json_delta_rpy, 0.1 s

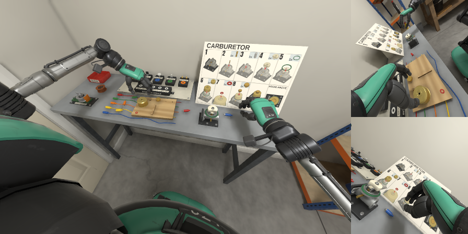R 523 -96 105, 60 27 -75, 68 32 66, 8, tips 15 35 124, 21 58 125, 4 58 125, -12 59 122, -28 61 110. L 486 376 104, 1 -2 -100, -32 95 -2, 66, tips 15 -6 125, 24 -87 125, 6 -87 125, -10 -40 66, -22 -39 60. Base. Head 21 45. Camera 114 30 467, 59 26 -77, 36 -93 -3

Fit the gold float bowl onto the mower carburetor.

{"left": {"position": {"x": -0.4, "y": 3.0, "z": -7.1}}}
